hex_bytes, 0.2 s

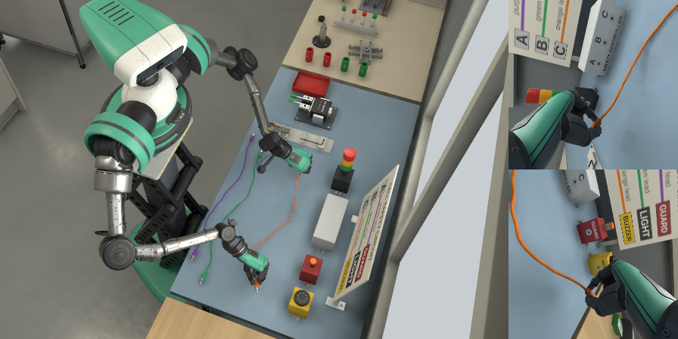R 35 1607 660, -1 86 -52, 100 -1 -3, 0, tips 15 36 124, 19 59 126, 7 45 62, -10 42 56, -22 42 50. L 219 1610 1119, 33 85 41, -79 1 61, 1, tips 15 -36 124, 16 -59 126, 7 -45 62, -10 -42 56, -22 -42 51. Base. Camera 1681, 1 82 57, 100 -2 0

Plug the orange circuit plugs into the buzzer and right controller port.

7B786C7CF6E27F761AFF880D8507D78167A67C48008008008008008008008008008B17787538BC81993EFFF7FA7F47F8800800800800800800800800800800800800800800800
